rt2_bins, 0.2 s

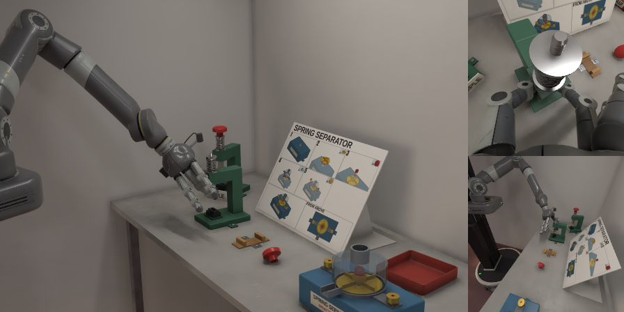R 673 -136 920, 43 -53 -73, -75 -66 3, 22, tips 0 -25 176, 30 125 157, 0 21 179, -30 125 157. Base. Camera -626 -1369 1528, 72 63 -27, 65 -76 -3

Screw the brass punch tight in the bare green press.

0 128 128 128 128 128 145 246 128 136 126 128 126 130 128 121 125 128 125 130 128 128 128
